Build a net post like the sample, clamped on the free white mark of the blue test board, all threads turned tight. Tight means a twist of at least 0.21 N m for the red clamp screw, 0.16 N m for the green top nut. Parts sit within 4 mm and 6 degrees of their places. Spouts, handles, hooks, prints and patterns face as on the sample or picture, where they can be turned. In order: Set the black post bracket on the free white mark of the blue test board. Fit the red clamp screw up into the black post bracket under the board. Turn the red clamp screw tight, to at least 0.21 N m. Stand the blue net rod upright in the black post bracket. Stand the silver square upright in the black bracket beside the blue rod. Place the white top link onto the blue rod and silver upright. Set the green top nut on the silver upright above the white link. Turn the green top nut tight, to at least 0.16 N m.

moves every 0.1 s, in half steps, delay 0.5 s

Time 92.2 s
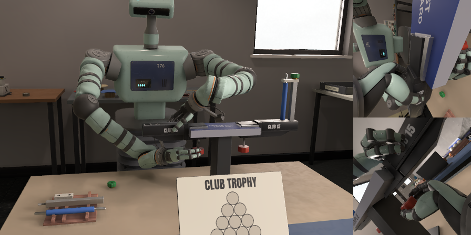C513 R518590524596484523521485403032t513517605i518563605m504561605e423551541 L498569521435575488518500402034t512487605i517441605m502441605e564533565

R499500504500500500500
hold
hold
Rt500507498i500495499m500497499
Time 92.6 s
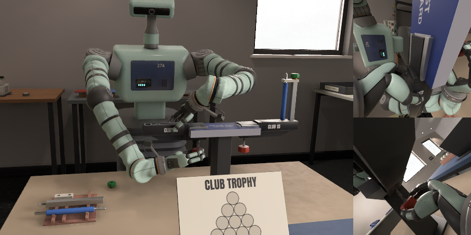C513 R519590523570486570569486429032t513517605i518563605m504561605e435552544 L498569521435575488518500402034t512487605i517441605m502441605e564533565

R499502504500506500500t500501500i500499500m500499500
R496502505500536500500t500499500i500501500m500501500
R494500511500566500500t500499500i500502500m500502500
R494498517500582500500t500498500i500503500m500503500e413526499
R495498520498590499500t500497500i500503500m500503500e439560523
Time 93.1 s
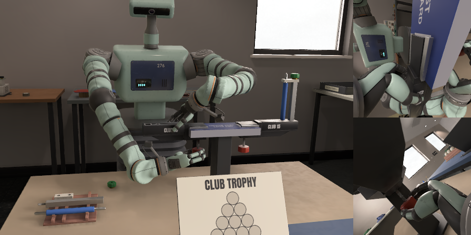C513 R519590523569486571570486430033t513517605i518563605m504561605e435552544 L498569521435575488518500402034t512487605i517441605m502441605e564533565

R499500521498594499500t500494500i500506500m500507500e474586544
R502500518500596500500i499506500e514600562
R505502517500596500500t499497500i500502500e552602580
R507504515500598500500t499502500i499500500m500499500e589594597
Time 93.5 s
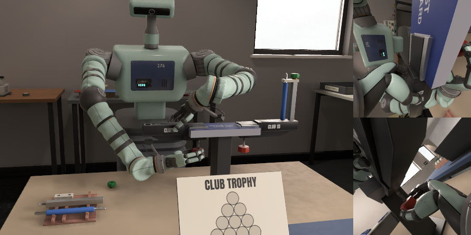C513 R519590523589485543541486410036t513515605i518565606m504563606e420553542 L498569520435575488518500402034t512487605i517441605m502441605e564533565

R510504514500600500500t500506500i500496500m500495500e622570606 Li500521493m502513495
R512504515500600500500i500496500m500494500e652520592
R510504514501572498500t500505500i500496500m500494500e627486560
R507500511499532497500t500504500i500495500m500494500e560488529
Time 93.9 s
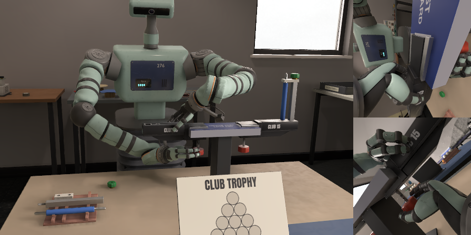C513 R518589525596485475473486405048t513510605i518571606m504570606e421574555 L498569521435575488518500402034t512487605i517441605m502441605e564533565

Rt500504500i500495500m500494500e514498509
R499500504500500500500t500499500i500494500m500499500
R496498499498472499500t500503499i500498499m500498499
R493498495498434499500t500509498i500496499m500497498
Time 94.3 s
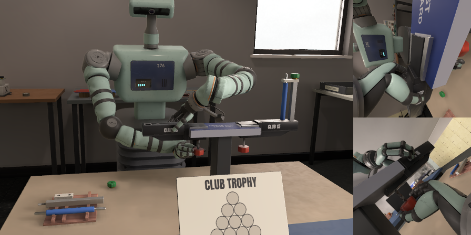C513 R519590525556487418418486445040t513514605i518568606m504565606e448581573 L498569521435575488518500402034t512487605i517441605m504440605e563533565

R492500493498410499500t501514497i500493498m500495498e377454391
R493502491500404500500t501514497i500492499m500494499e391418388
R493502489500402500500i500491499m500494499e414400402
R495502490500402500500e443394421
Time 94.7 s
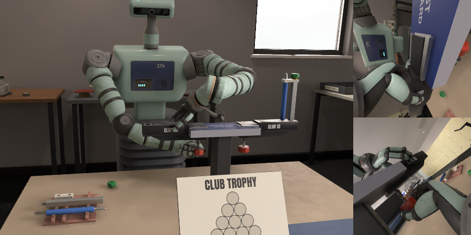C513 R519590525552486416415486449035t513515605i518564606m503562606e445582572 L498569521435575488518500402034t512487605i517441605m504440605e563533565

R500500489499402502500e479398440
R503502486499402502500e518412460
R505504485499408504500e554436479
R507502487499416504500
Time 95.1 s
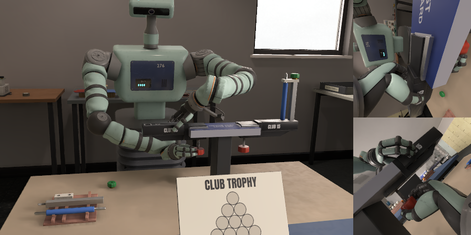C513 R519590525593485466464486408033t513518604i518564605m503562605e422568550 L497569521435575488518500402034t512487605i518441605m504440605e564533565

R507500492501428503500 Lt503465488i499522492m500512495
R504500499501460503500e545520518
R501500503501488503500
hold
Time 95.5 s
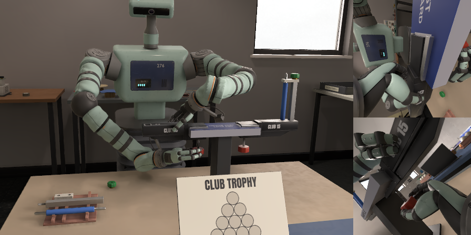C513 R518590524592484537535485407032t513517604i518564605m503562605e425550541 L497569521435575488518500402034t513487605i518441605m504440605e564533566

hold
Rt500509499i499495499m500496499
R499502502500508500500t500502500i500499500m500499500
R497502508499538497500t500499500i500501500m500501500
